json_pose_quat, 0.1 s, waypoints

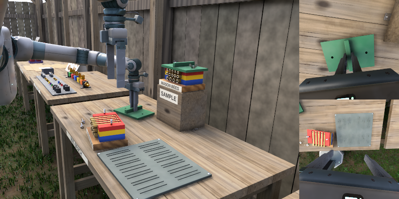R 482 -362 321, 0 0 -100, 0 -100 0, 128. L 719 193 23, 0 0 -100, 44 -90 0, 17. Base. Camera 289 -1192 495, 34 90 -28, 94 -35 2
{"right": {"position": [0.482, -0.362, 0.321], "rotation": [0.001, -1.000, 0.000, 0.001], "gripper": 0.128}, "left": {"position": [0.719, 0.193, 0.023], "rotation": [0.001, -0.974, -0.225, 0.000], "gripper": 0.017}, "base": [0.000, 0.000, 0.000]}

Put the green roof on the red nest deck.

{"right": {"rotation": [0.001, -1.000, 0.000, 0.000]}, "left": {"position": [0.693, 0.183, 0.091], "rotation": [-0.002, -0.975, -0.223, -0.001], "gripper": 0.010}}
